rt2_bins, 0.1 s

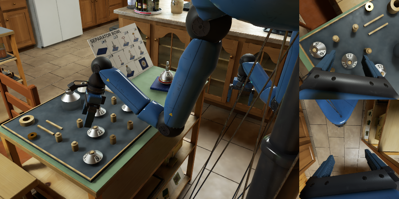R 360 -302 879, -2 1 -100, 75 66 -1, 94. L 403 488 987, 4 34 -94, 98 -18 -2, 81. Base. Camera -429 647 1579, 75 -40 -53, -45 -89 2

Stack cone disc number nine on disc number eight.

0 128 128 128 128 128 128 0 110 134 127 127 128 134 34 128 128 128
